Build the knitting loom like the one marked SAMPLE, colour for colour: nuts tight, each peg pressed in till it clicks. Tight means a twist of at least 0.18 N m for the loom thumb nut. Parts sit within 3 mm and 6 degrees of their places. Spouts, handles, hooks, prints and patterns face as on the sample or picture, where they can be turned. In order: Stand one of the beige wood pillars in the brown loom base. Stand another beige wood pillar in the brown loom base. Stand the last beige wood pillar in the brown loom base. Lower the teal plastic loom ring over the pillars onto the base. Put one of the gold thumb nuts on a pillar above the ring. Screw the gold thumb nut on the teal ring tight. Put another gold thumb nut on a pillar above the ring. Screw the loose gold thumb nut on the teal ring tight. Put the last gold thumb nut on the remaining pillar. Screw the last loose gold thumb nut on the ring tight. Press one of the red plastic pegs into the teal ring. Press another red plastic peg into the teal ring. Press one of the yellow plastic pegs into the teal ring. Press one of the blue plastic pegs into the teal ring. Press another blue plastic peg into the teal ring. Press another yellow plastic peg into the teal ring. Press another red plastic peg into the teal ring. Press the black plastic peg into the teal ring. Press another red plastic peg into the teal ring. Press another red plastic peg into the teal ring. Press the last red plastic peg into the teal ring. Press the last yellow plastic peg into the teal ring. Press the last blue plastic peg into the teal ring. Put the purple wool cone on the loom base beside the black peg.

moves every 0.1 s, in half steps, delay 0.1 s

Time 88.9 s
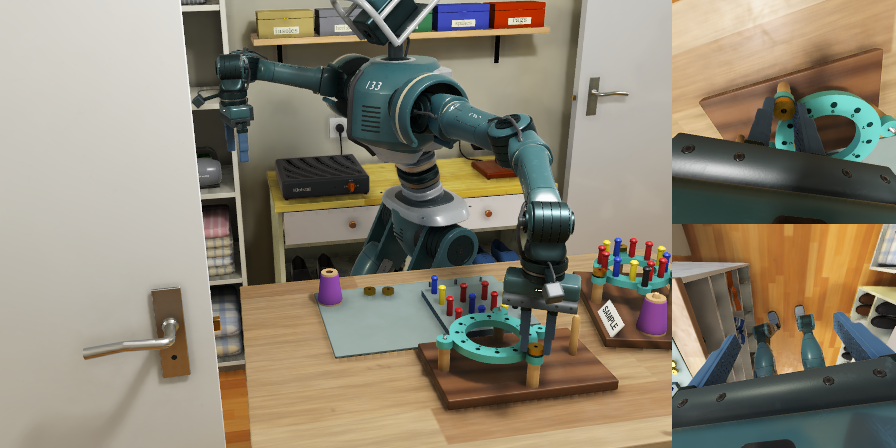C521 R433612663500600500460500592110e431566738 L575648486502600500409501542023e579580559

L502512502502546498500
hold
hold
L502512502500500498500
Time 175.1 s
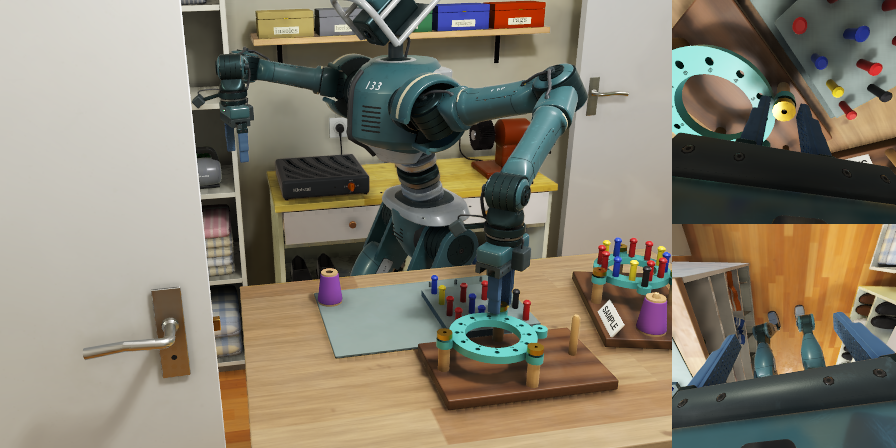C521 R433612663500600500460500592110e431566738 L568648522502600500557498582032e604560579

L500500500500382500500
L500500500500382500500
L500500500500382500500
L500500500498382500500e492488498
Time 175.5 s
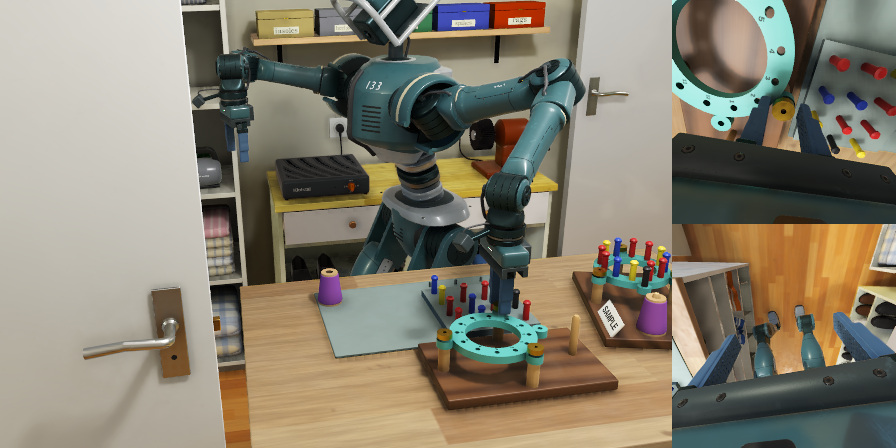C521 R433612663500600500460500592110e431566738 L568648522502600501476500597032e603557578

L500500500500380500500
L500500500500382500500
L500500500500382500500
L500500500500382500500e490486498
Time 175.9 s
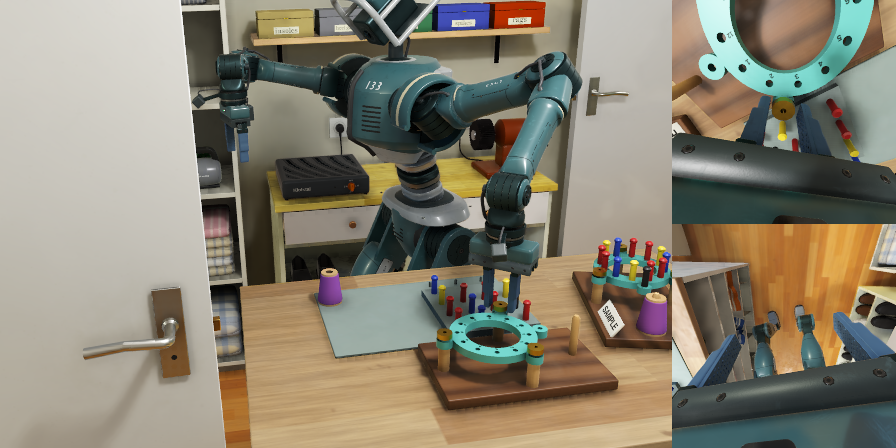C521 R433612663500600500460500592110e431566738 L568648522502600501411501546032e600554578

L500500500500382500500
L500500498500382500500
L500500500500382500500
L500500500500382500500
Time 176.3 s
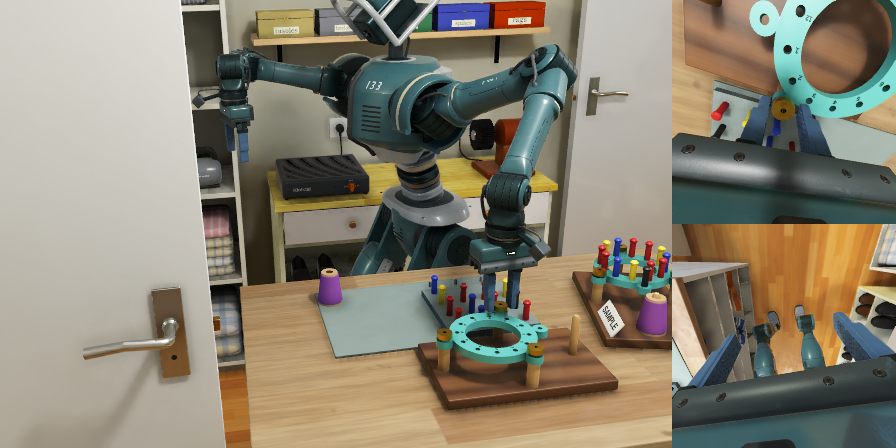C521 R433612663500600500460500592110e431566738 L568648522502600501407502464032e597551577

L500500500500382500500e482482496
L500500500500382500500
L500500500500382500500
L500500500500382500500
